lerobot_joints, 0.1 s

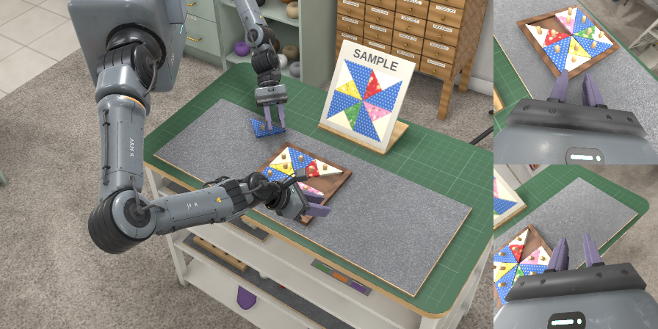R joints 17 77 -66 125 9 -28 -115, 440 -270 155, 74 30 -60, 37 -93 0, 30. L joints 43 65 -97 117 -10 2 -142, 313 112 86, 17 -79 -59, -98 -21 1, 30. Torso joints 490. Base. Camera 420 -1189 1217, -12 70 -70, 99 7 -9
{"right_j1.pos": 17.4, "right_j2.pos": 77.5, "right_j3.pos": -65.5, "right_j4.pos": 125.3, "right_j5.pos": 8.7, "right_j6.pos": -28.2, "right_j7.pos": -115.5, "right_grip.pos": 32, "left_j1.pos": 42.6, "left_j2.pos": 64.7, "left_j3.pos": -96.8, "left_j4.pos": 117.0, "left_j5.pos": -10.3, "left_j6.pos": 2.0, "left_j7.pos": -141.9, "left_grip.pos": 32, "t1.pos": 490.3, "forward.pos": 0.0, "left.pos": 0.0, "turn_left.pos": 0.0}

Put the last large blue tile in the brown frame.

{"right_j1.pos": 17.4, "right_j2.pos": 77.4, "right_j3.pos": -65.5, "right_j4.pos": 125.3, "right_j5.pos": 8.8, "right_j6.pos": -28.3, "right_j7.pos": -115.5, "right_grip.pos": 32, "left_j1.pos": 35.8, "left_j2.pos": 70.8, "left_j3.pos": -97.9, "left_j4.pos": 121.8, "left_j5.pos": 0.5, "left_j6.pos": -2.3, "left_j7.pos": -143.6, "left_grip.pos": 32, "t1.pos": 490.3, "forward.pos": 0.0, "left.pos": 0.1, "turn_left.pos": 0.0}
